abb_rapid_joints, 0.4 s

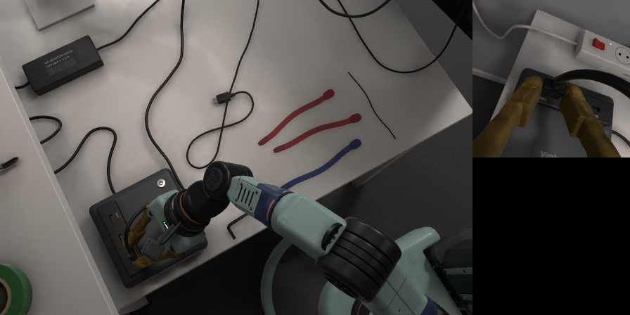R joints 66 33 95 63 50 -114, 359 -290 128, 74 1 -67, 8 -99 7, 20. Torso joints 577. Camera 252 -177 895, -13 -22 -97, -88 48 1
MoveAbsJ [65.7,32.6,94.7,62.7,50.2,-113.9], vmax, fine, tool0;
g_MoveTo 20.0;
Set_torso [577.4];

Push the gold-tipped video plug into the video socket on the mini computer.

MoveAbsJ [63.1,37.6,93.9,66.9,46.6,-120.0], vmax, fine, tool0;
g_MoveTo 0.3;
